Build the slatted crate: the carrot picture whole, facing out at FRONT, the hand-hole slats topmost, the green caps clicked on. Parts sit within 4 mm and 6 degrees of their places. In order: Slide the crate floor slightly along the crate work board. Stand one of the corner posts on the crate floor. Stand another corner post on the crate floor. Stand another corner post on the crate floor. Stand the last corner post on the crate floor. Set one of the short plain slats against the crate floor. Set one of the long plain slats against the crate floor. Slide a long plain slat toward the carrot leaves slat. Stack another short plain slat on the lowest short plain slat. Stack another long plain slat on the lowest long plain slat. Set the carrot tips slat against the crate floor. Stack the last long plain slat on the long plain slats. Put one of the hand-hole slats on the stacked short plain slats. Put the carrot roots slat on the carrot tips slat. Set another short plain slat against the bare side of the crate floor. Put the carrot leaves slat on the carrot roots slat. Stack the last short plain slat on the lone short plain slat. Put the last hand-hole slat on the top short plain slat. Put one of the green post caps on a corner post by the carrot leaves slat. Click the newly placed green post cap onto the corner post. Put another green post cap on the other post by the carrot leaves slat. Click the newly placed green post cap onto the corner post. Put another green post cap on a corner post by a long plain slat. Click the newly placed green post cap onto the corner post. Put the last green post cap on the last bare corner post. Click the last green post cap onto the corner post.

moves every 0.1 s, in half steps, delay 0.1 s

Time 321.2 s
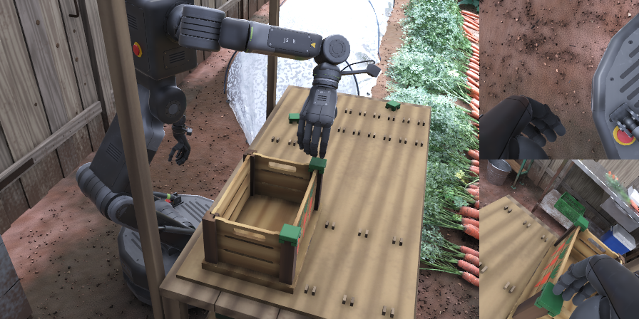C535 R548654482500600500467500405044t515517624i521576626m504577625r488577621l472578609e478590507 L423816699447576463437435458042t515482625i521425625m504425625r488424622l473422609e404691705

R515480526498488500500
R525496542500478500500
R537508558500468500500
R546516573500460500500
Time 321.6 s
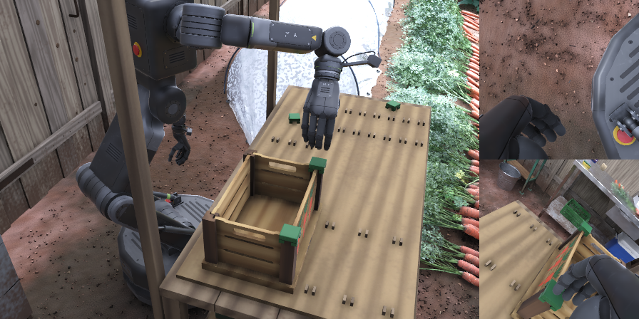C535 R551651487500600500477500403044t515517624i521576626m504577625r488577621l472578609e479589507 L423816699447576463437435458042t515482625i521425625m504425625r488424622l473422609e404691705

R556522588500452500500
R563526598500446500500
R566526601500444500500
R566526603500444500500
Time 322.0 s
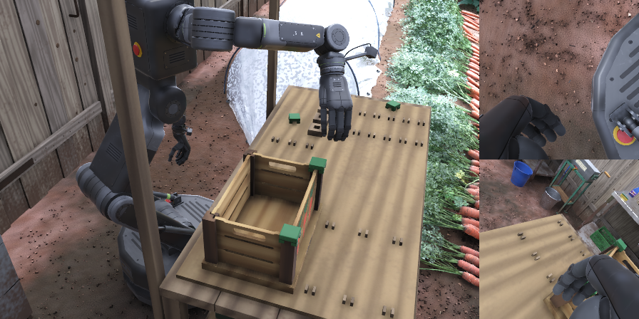C535 R562656504500600500511500401044t515517624i521576626m504577625r488577621l472578609e486591507 L423816699447576463437435458042t515482625i521425625m504425625r488424622l473422609e404691705

R564526602500444500500
R564526602500444500500
R563526600500444500500e554538512
R566526601500444500500
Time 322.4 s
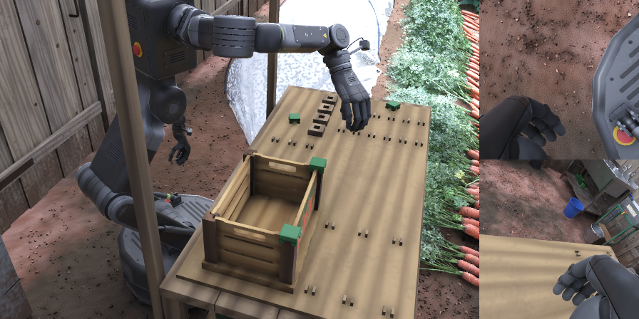C535 R577662526500600499552500414044t515517624i521576626m504577625r488577621l472578609e497596509 L423816699447576463437435458042t515482625i521425625m504425625r488424622l473422609e404691705

R566526601502444498500
R564526602502444498500
R564526602500444500500
R566526601500444500500
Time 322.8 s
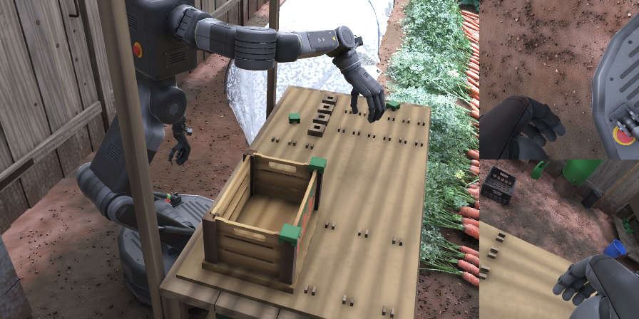C535 R591668548500600500583500444044t515517624i521576626m504577625r488577621l472578609e510605513 L423816699447576463437435458042t515482625i521425625m504425625r488424622l473422609e404691706

R566528601500444498500
R566528601500444498500
R566526601500444500500
R566526601502444500500
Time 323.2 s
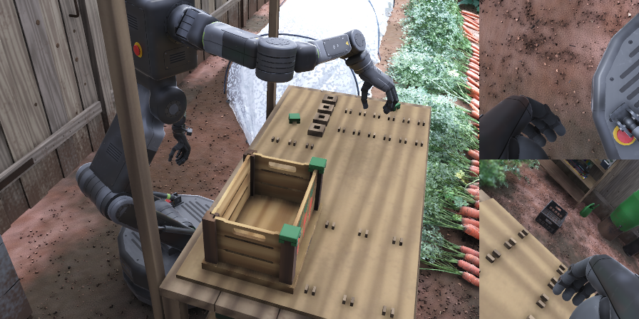C535 R606675570500600499599500483044t515517624i521576626m504577625r488577621l472578609e523617522 L423816699447576463437435458042t515482625i521425625m504425625r488424622l473422609e404691706

R566526601502444498500
R565526599500444498500e553546577
R563524596500446500500
R558520588500450498500
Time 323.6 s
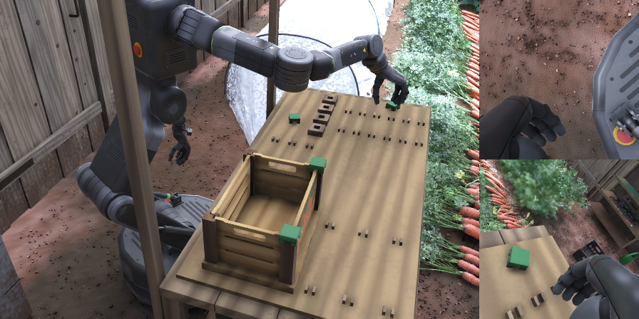C535 R620681592499600499597501526044t515517624i521576626m504577625r488577621l472578609e535629537 L423816699447576463437435458042t515482625i521425625m504425625r488424622l473422609e404691706

R549520575502458498500
R539516560502466500500
R527510541500476500500
R515504526500486498500
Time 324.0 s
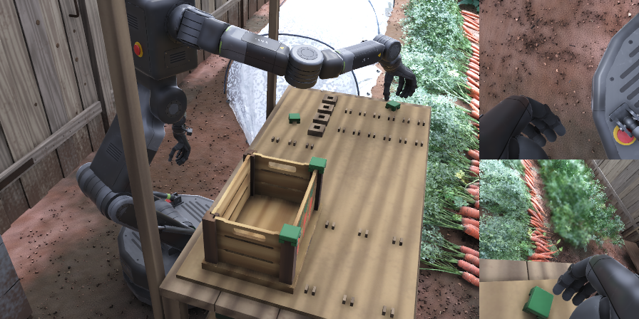C535 R631686608499600500583501556044t515517624i521576626m504577625r488577621l472578609e544635557 L423816699447576463437435458042t515482625i521425625m504425625r488424622l473422609e404691706

R507500511500494498500
hold
hold
hold
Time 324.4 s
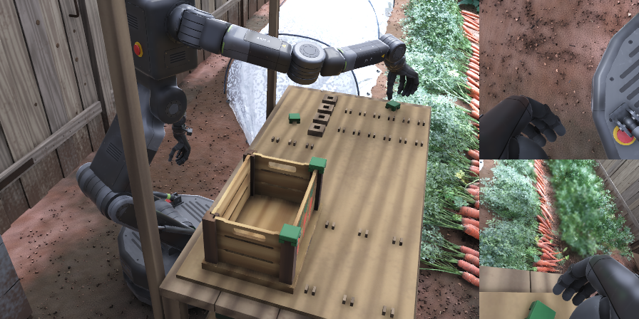C535 R634687612500600500579500562044t515517624i521576626m504577625r488577621l472578609e546636563 L423816699447576463437435458042t515482625i521425625m504425625r488424622l473422609e404691706

hold
hold
R494498499
hold
hold
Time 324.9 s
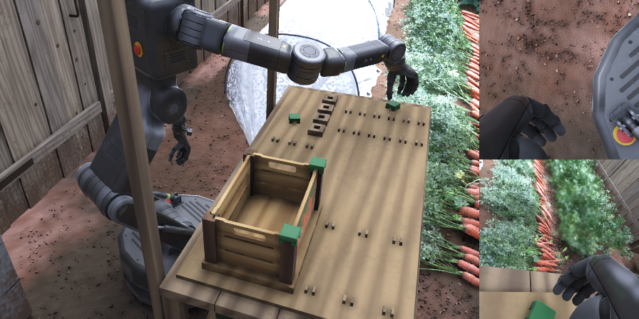C535 R633687612500600500579500561044t515517624i521576626m504577625r488577621l472578609e546636562 L423816699447576463437435458042t515482625i521425625m504425625r488424622l473422609e404691706

hold
R498512502
R500528502t500502500i500499500m500498500r500498500l500498500
R500536500t500506499i500497499
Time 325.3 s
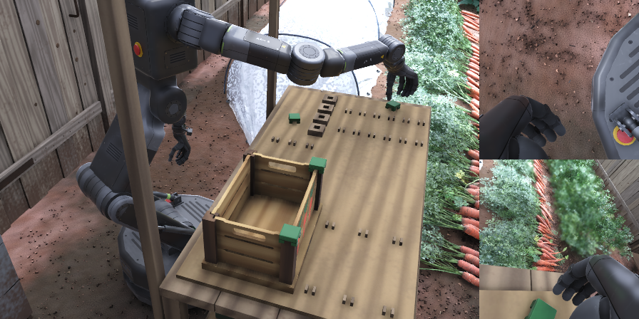C535 R633688612500600500579500561044t515517624i521576626m504577625r488577621l472578609e546637562 L423816699447576463437435458042t515482625i521425625m504425625r488424622l473422609e404691706

R498530500t500502500i500499500
R498518500
hold
hold
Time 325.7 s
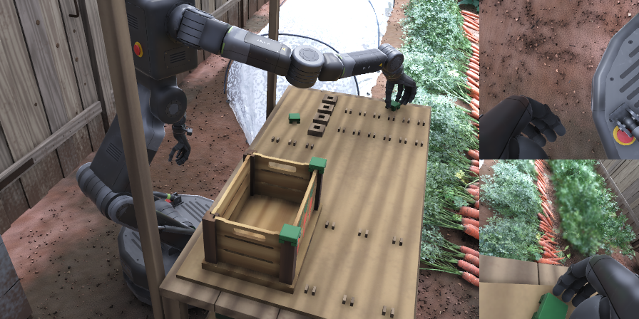C535 R634695612500600500579500561040t515520624i521574625m504575625r488575621l472577609e545639564 L423816699447576463437435458042t515482625i521425625m504425625r488424622l473422609e404691706

Rt500502500i500497500m500497500r500498500l500497500
Rt500505500i500494500m500495500r500495500l500495500
Rm500495500l500495500
Rt500504500i500494500m500495500r500495500l500495500
Ri500498499m500499499r500494500l500494500
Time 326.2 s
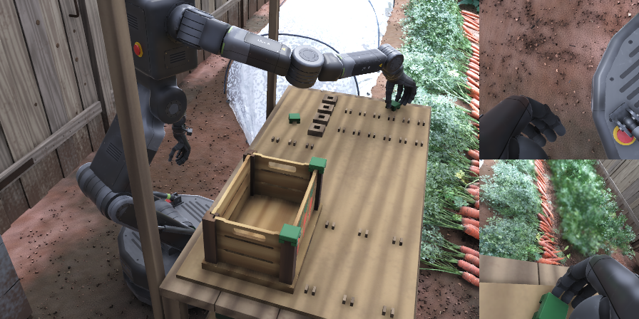C535 R634695612500600500579500561034t515522625i521571626m504571626r488571621l472572609e545639564 L423816699447576463437435458042t515482625i521425625m504425625r488424622l473422609e404691706

Rt501511498i500495499m500498499
Rt501519495i500492497m501497498
Rt502521494i500490497m501495498
Ri500488497m500493498r500498500l500499500
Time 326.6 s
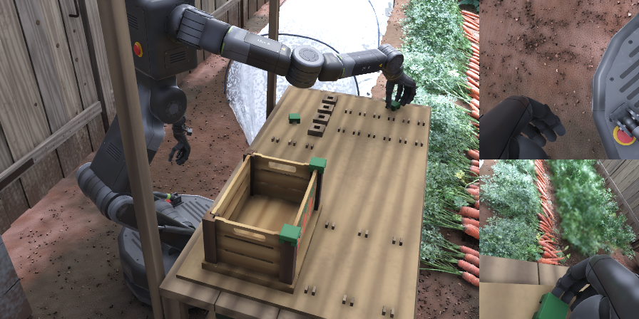C535 R634695612500600500579500561032t515524624i521570625m504571625r488565621l472567609e545639564 L423816699447576463437435458042t515482625i521425625m504425625r488424622l473422609e404691706

Rt501518495i499487497m500492498
hold
hold
R498480500
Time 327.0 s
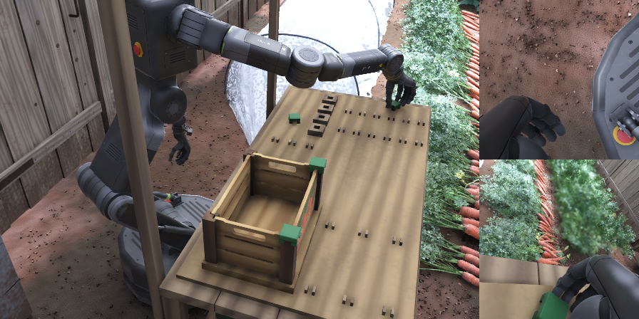C535 R634695612500600500579500561031t515525624i521570625m504571625r488563621l472566609e545639564 L423816699447576463437435458042t515482625i521425625m504425625r488424622l473422609e404691706

R496462500
R487448493
R478442482500504500500
R458448462500508500500
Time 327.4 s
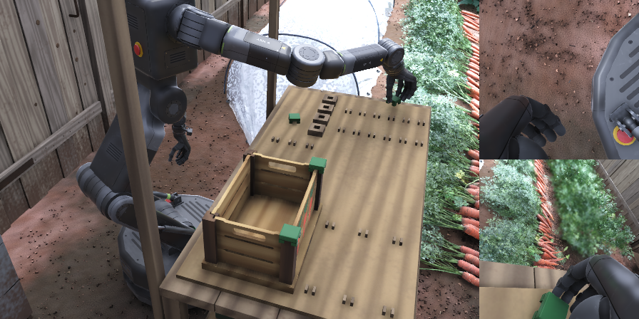C535 R633688611500600500579500561031t515525624i520570625m504570625r488563621l472566609e545637561 L423816699447576463437435458042t515482625i521425625m504425625r488424622l473422609e404691706

R435454445500510500500
R418456431500512500500e449452383
R409452424500516500500
R407450422502516502500
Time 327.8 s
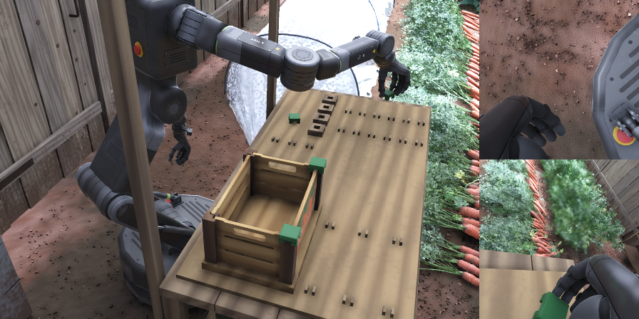C535 R621678600501600499583500555031t515525624i520570625m504570625r488563621l472566609e537630540 L423816699447576463437435458042t515482625i521425625m504425625r488424622l473422609e404691706

R407452424500516502500
R409452426500516502500
R411454425500514502500
R420458432500512502500
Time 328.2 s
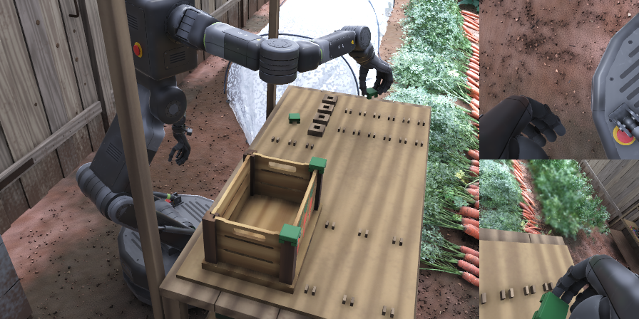C535 R601668583501600500590499544031t515525624i520570625m504570625r488563621l472566609e520614520 L423816699447576463437435458042t515482625i521425625m504425625r488424622l473422609e404691706

R433464445500512502500
R451474461500508502500
R471484477500504502500
R487492489
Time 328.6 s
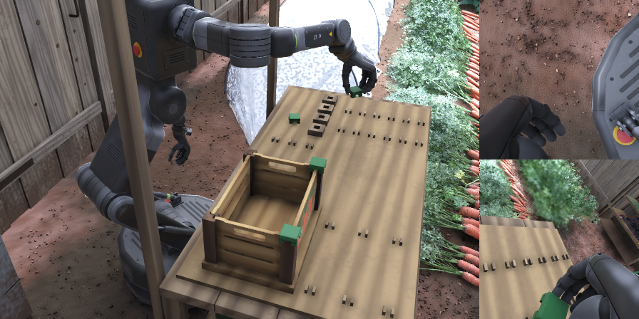C535 R586660571501600500593499537031t515525624i520570625m504570625r488563621l472566609e504601511 L423816699447576463437435458042t515482625i521425625m504425625r488424622l473422609e404691706

hold
R500498502
hold
hold
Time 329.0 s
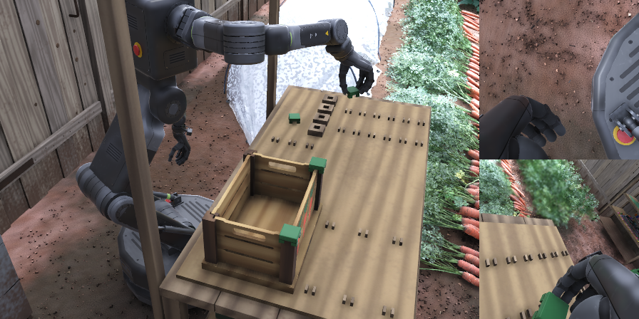C535 R584660569500600500593500536031t515525624i520570625m504570625r488563621l472566609e502600510 L423816699447576463437435458042t515482625i521425625m504425625r488424622l473422609e404691706

hold
R502498504
hold
R502498504
R502498504
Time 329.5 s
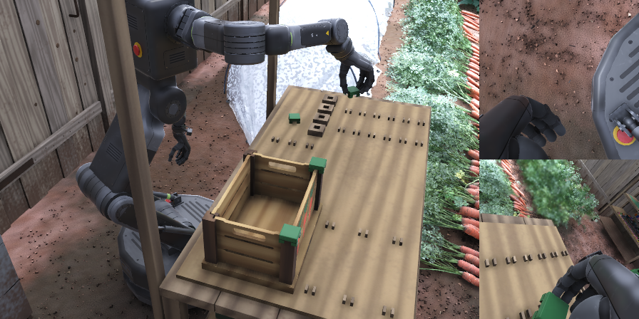C535 R584660569500600500593500536031t515525624i520570625m504570625r488563621l472566609e502600510 L423816699447576463437435458042t515482625i521425625m504425625r488424622l473422609e404691706

hold
hold
B500500497
B500500487
B500500472
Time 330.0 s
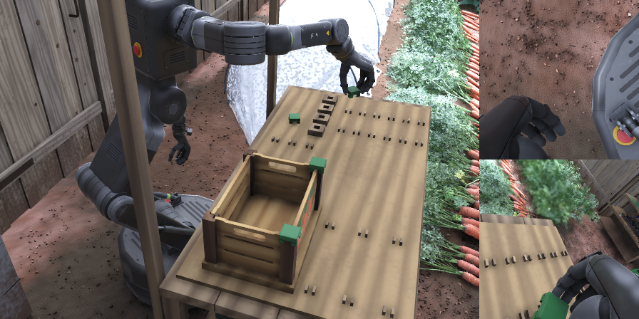C535 R584660569500600500593500536031t515525624i520570625m504570625r488563621l472566609e502600510 L423816699447576463437435458042t515482625i521425625m504425625r488424622l473422609e404691706

B500500458
R498498502500502500500 B500499446
B500499437
B500500431
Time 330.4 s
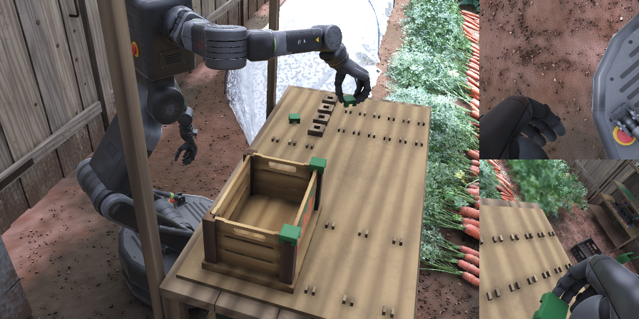C535 R577660551500600500597500525031t515525624i520570625m504570625r488563621l472566609e488600503 L432816699443576470432435465042t515482625i521425625m504425625r488424622l473422609e414691708

B500500428
B500499428
B500499431
B500500437
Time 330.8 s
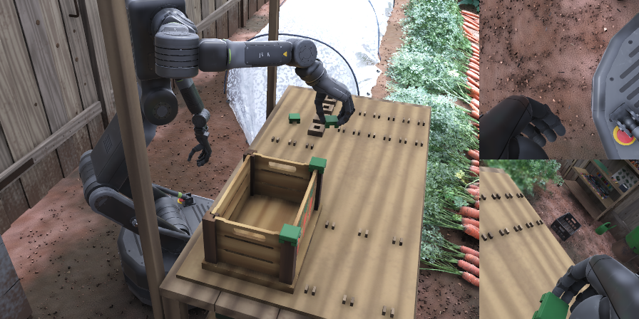C535 R558659522500600500600500503031t515525624i520570625m504570625r488563621l472566609e461600493 L448816697438576482426435481042t515482625i521425625m504425625r488424622l473422609e433691710

B500500447
B500500458
B500500472
B500500487
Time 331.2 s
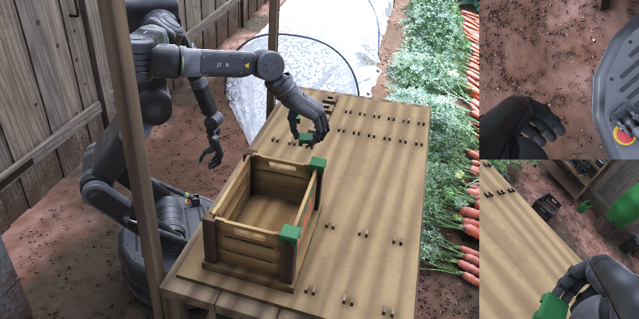C535 R539660501500600500599500486031t515525624i520570625m504570625r488563621l472566609e439600489 L460816693436576493424435493042t515482625i521425625m504425625r488424622l473422609e447691708

hold
hold
hold
hold
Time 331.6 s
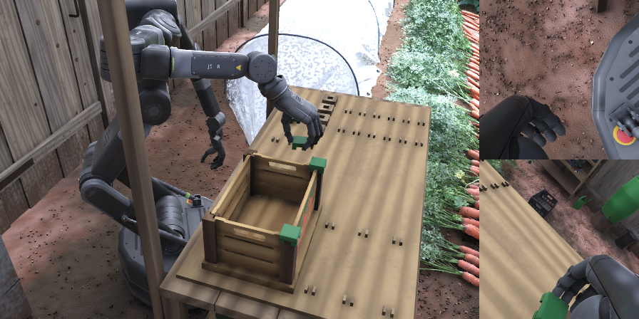C535 R537660499500600500599500484031t515525624i520570625m504570625r488563621l472566609e436600489 L462816692435576495424435495042t515482625i521425625m504425625r488424622l473422609e449691707

R486494502496502498500
R470488497494504497500
R449480494489506493500
R431476492485510490500
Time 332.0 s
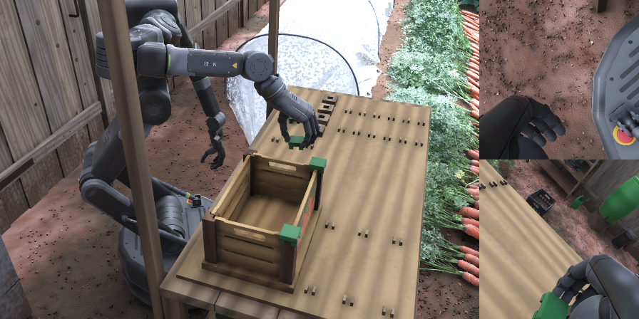C535 R533659498502600498598498483031t515525624i520570625m504570625r488563621l472566609e432598490 L462816692435576495424435495042t515482625i521425625m504425625r488424622l473422609e449691707

R414472489481512488500
R406470488479514488500e395472548
R412472490481514490500e401486549
R431478494485510494500e420496543
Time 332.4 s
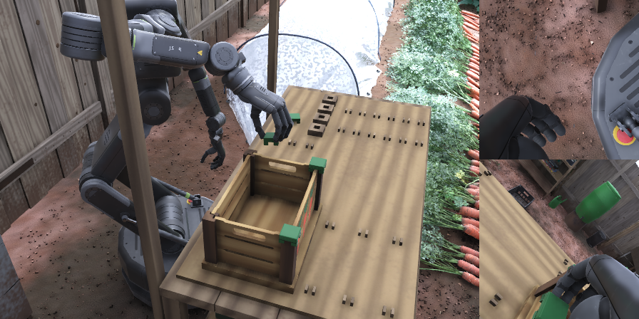C535 R516653495510598483596486475031t515525624i520570625m504570625r488563621l472566609e412590498 L462816692435576495424435495042t515482625i521425625m504425625r488424622l473422609e449691708

R453494495487508495500e445502530
R473512497492506497500e468510516
R488524499e486516504
R498528500e497520494
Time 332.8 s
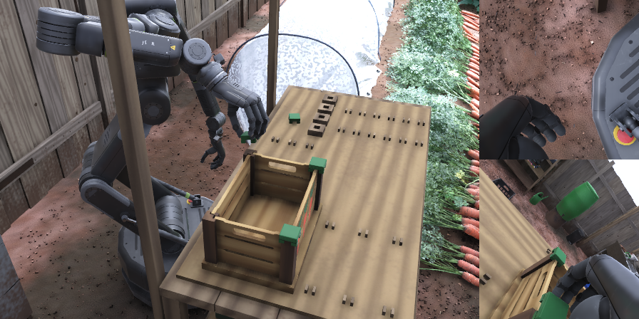C535 R504651493513595473593479471031t515525624i520570625m504570625r488563621l472566609e399591505 L462816692435576495424435495042t515482625i521425625m504425625r488424622l473422609e449691707

R502516502
R502504502
hold
R500498504
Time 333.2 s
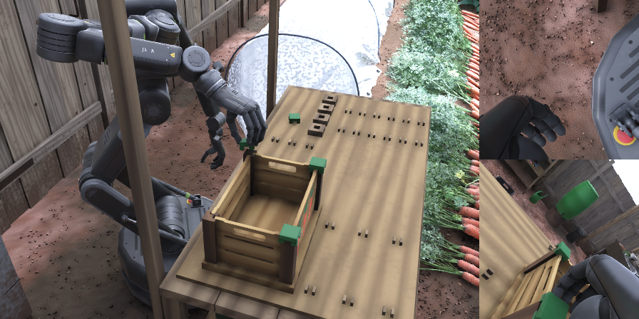C535 R503655493513595473593479470031t515525624i520570625m504570625r488563621l472566609e399594504 L462816692435576495424435495042t515482625i521425625m504425625r488424622l473422609e449691707

hold
R502504504496500502500
R504510504494500503500
R504510502494500503500
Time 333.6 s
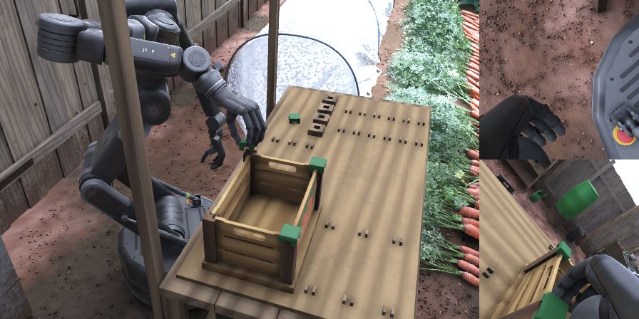C535 R503656493512595471593480471031t515525624i520570625m504570625r488563621l472566609e400594504 L462816692435576495424435495042t515482625i521425625m504425625r488424622l473422609e449691707

R504506500
R504502498
R506500495
R507500493502500500500
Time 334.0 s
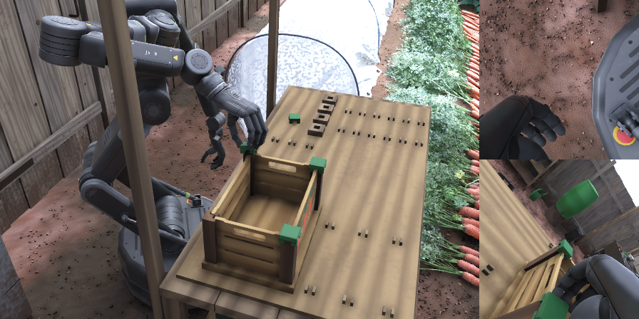C535 R504658492511595470594480471031t515525624i520570625m504570625r488563621l472566609e401595503 L462816692435576495424435495042t515482625i521425625m504425625r488424622l473422609e449691707

R507500493506500501500
R505500493511500507500
R504500496517500510500
R504500496521500512500t500519495i501488497
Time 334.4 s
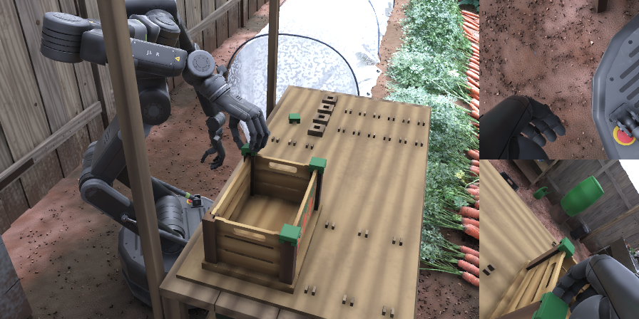C535 R505658491508597476594485470031t515525624i520570625m504570625r488563621l472566609e403593502 L462816692435576495424435495042t515482625i521425625m504425625r488424622l473422609e449691707

R506502495523500511500
R504502498521500510500
R504502500519500508500
R502504502513500505500
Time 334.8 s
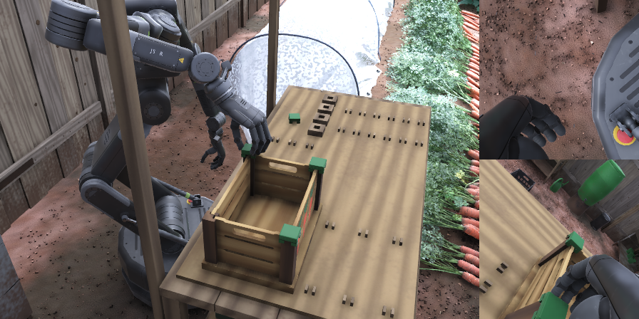C535 R505659490500600492595497468031t515524624i522570625m504571625r488563621l472566609e407586502 L462816692435576495424435495042t515482625i521425625m504425625r488424622l473422609e449691707

R500504504
hold
hold
hold
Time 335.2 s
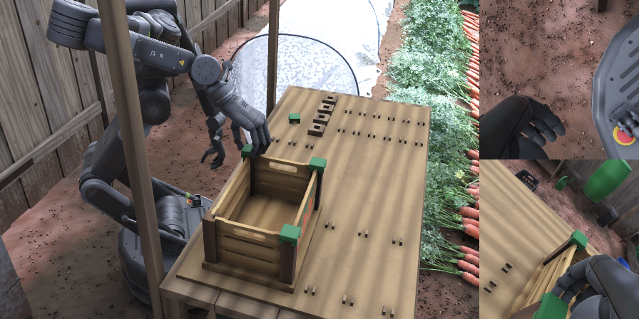C535 R505660491499600496595499468031t515525624i522570625m504571625r488563621l472566609e408585502 L462816692435576495424435495042t515482625i521425625m504425625r488424622l473422609e449691707

Rt501514496i499491498m500494498
R502500502500500502500t500505499i500497499m500498499
Rt500499500i500501500m500501500r500501500l500501500
Rt500499500r500502500l500502500
Rt500498500i500502500m500502500r500503500l500503500
Rt500498500i500502500m500503500r500503500l500503500
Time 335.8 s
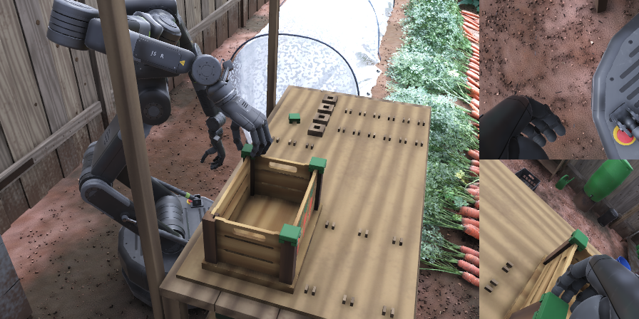C535 R505660490499600496595500468035t515522624i522571625m504572625r488564621l472567609e409585502 L462816692435576495424435495042t515482625i521425625m504425625r488424622l473422609e449691707

Rt500495500i500505500m500505500r500506500l500506500
R502498504m500503500r500510500l500510500
Ri499502500r500509500
hold
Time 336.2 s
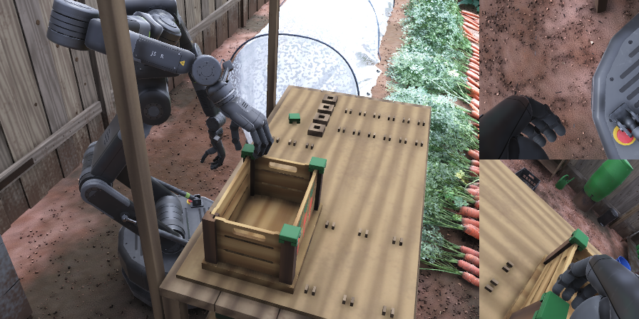C535 R505660491499600496595500468043t514518624i522576625m504576625r488573621l472576609e409585502 L462816692435576495424435495042t515482625i521425625m504425625r488424622l473422609e449691707

hold
R502488502
R500478502
R496478504
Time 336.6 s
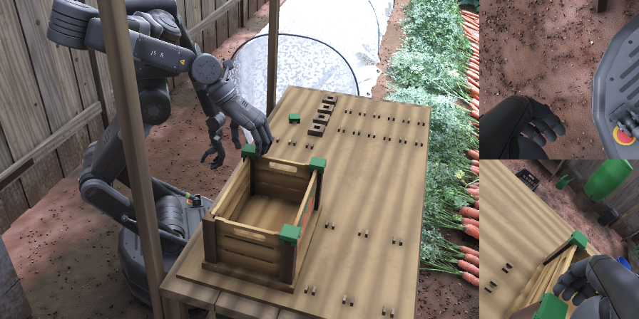C535 R505659491499600496595500468044t514517624i521576625m504576625r488576621l472578609e409585502 L462816692435576495424435495042t515482625i521425625m504425625r488424622l473422609e449691707

R489482507502500500500
R479488510504500498500
R473496513504500498500
R475502513504500500500
